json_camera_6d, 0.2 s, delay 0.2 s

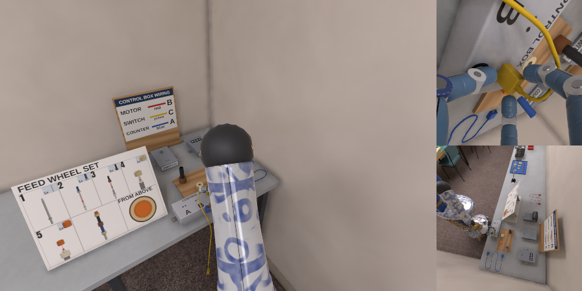R -34 196 905, -37 28 89, -40 -91 11, 33, tips 0 -23 145, 22 12 147, -22 12 147. Base. Head -33 35. Camera 1527, 0 -82 -57
{"arm": {"position": [-0.034, 0.196, 0.905], "rotation": [-0.838, 0.316, -0.445, -0.403, -0.908, 0.115], "gripper": 0.033, "thumb": [0.000, -0.023, 0.145], "index": [0.022, 0.012, 0.147], "middle": [-0.022, 0.012, 0.147]}, "base": [0.000, 0.000, 0.000], "head": [-0.584, 0.604]}

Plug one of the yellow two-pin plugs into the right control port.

{"arm": {"position": [-0.032, 0.202, 0.907], "rotation": [-0.839, 0.314, -0.445, -0.405, -0.906, 0.123], "gripper": 0.049, "thumb": [0.000, -0.046, 0.151], "index": [0.023, 0.013, 0.147], "middle": [-0.022, 0.013, 0.147]}, "base": [0.000, 0.000, 0.000], "head": [-0.584, 0.605]}
